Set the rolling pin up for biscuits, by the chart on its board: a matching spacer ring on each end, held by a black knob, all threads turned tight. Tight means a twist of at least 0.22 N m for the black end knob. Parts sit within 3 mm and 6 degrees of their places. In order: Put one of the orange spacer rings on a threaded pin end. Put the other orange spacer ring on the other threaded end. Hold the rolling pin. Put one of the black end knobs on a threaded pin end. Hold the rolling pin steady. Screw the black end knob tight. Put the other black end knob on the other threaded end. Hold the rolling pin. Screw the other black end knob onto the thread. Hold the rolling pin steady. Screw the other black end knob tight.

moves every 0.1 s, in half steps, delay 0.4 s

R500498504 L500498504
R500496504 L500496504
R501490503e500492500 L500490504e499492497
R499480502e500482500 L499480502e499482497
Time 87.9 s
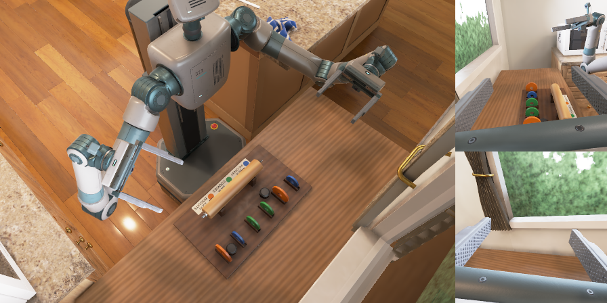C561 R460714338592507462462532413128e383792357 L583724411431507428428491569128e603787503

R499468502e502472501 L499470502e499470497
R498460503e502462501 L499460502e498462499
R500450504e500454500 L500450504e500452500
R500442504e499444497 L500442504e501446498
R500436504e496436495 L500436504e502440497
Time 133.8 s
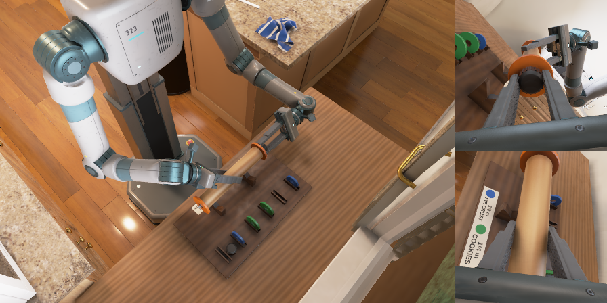C561 R504778376572565525563453439049e384771388 L527775402431500428450427547037e507768503

L500496500402498398500e486504480
L499496502408498404500
L499498502435498432500
L499498502466500464500
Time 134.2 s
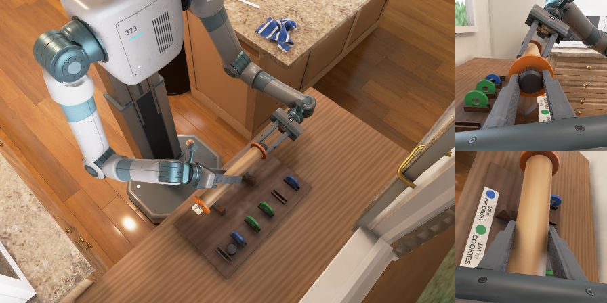C561 R504778376572565525563453439049e384771388 L527775402431500428428492569037e505769501

hold
hold
hold
L499498502500498500513
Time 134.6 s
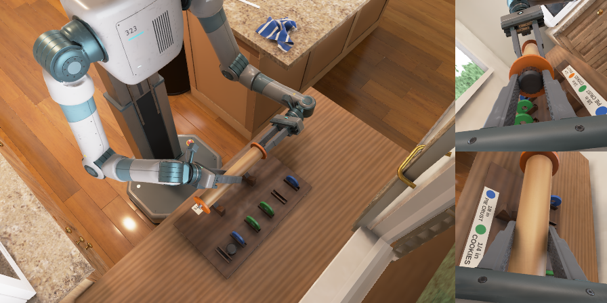C561 R504778376572565525564453439049e384771387 L527775402431500427444563554037e503769498

hold
hold
hold
L497498501505500507500
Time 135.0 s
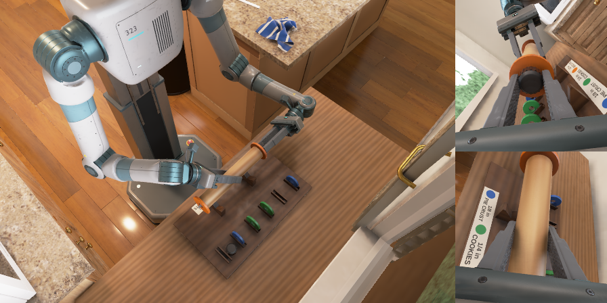C561 R504778376572565525563453439049e384771388 L527775402431500428447568550037e503769498

L497498501531500534500
L497498501563502567500e509498505
L499498502586502590500
L497498501595500600500
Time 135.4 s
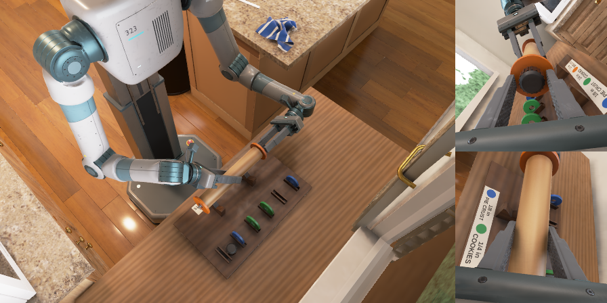C561 R504778376572565525564453439049e384771387 L527775402432500427447568550050e503769498

L497498501596500601500e512494514
L496498502596500601500
L498498503596500601500
L499498502596500601500e517494515
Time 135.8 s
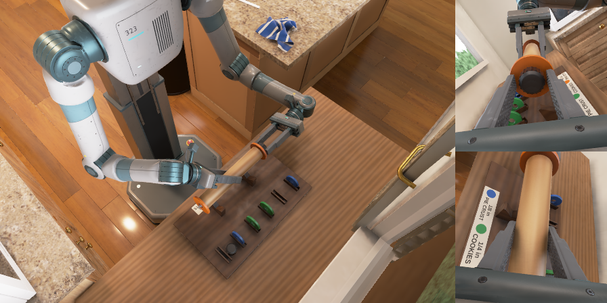C561 R504778376572565525564453439049e384771387 L527775402431500427431532565050e504769499

L497498501596500601500
L497498501596500601500
L497498501596500601500e520490517
L499498502598500602500
